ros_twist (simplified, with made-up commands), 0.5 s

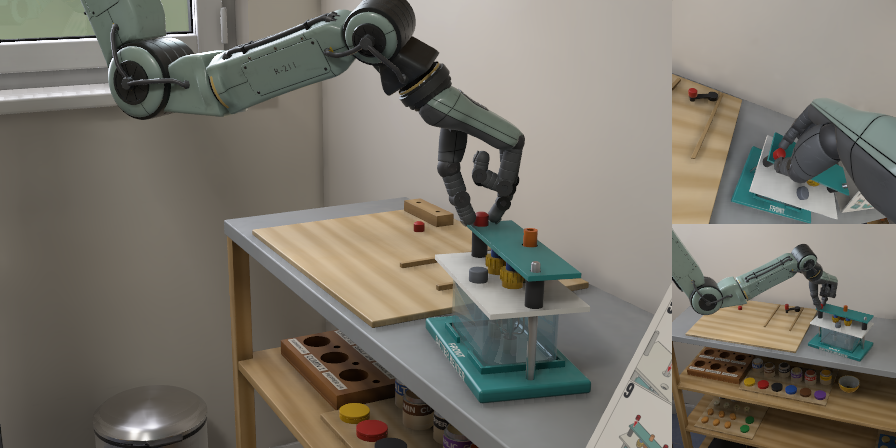R 546 -393 161, 2 -1 -100, 95 -30 2, 5, tips 16 40 148, 21 74 149, 9 54 76, -14 52 67. Camera 3 -1412 477, 31 91 -28, 94 -33 -1

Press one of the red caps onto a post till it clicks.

twist: {linear: {x: 0.000, y: 0.000, z: 0.000}, angular: {x: 0.00, y: 0.00, z: 0.00}}
gripper: {position: 0.015}
thumb: {thumb_x: 0.004, thumb_y: -0.018, thumb_z: 0.001}
index: {index_x: -0.002, index_y: 0.014, index_z: -0.001}
middle: {middle_x: -0.001, middle_y: -0.003, middle_z: 0.014}
ring: {ring_x: 0.000, ring_y: -0.007, ring_z: 0.016}
